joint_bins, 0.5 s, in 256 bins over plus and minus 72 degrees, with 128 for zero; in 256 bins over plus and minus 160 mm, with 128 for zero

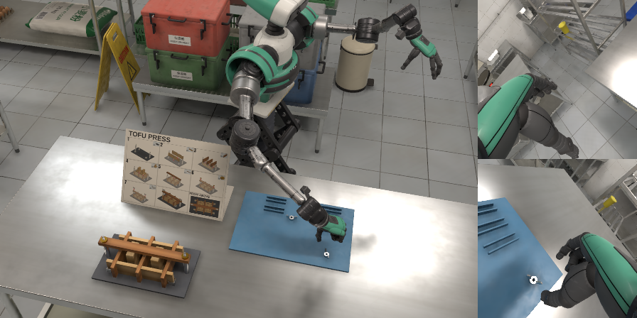R joints 67 68 -78 53 126 -58 -70, 514 -514 918, -2 1 -100, 77 64 -1, 41, tips 15 8 125, 15 83 125, 6 44 74, -10 40 66, -22 39 59. L joints 90 20 -48 81 49 -105 42, 574 90 1275, 0 0 -100, -100 0 0, 96, tips 15 12 123, 21 -106 124, 4 -106 125, -13 -107 122, -28 -104 102. Torso joints 332. Base. Camera 764 -1621 2330, -35 63 -69, 87 49 1

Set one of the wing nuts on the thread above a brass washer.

123 124 129 123 130 130 123 80 128 132 128 128 123 128 128 128 128 128 129 127 128 128 128 128 128 128 128 128 128 128 255 128 128 128 128 128 128 128 128 128 128 128 128 128 128 128 128 128 128 128
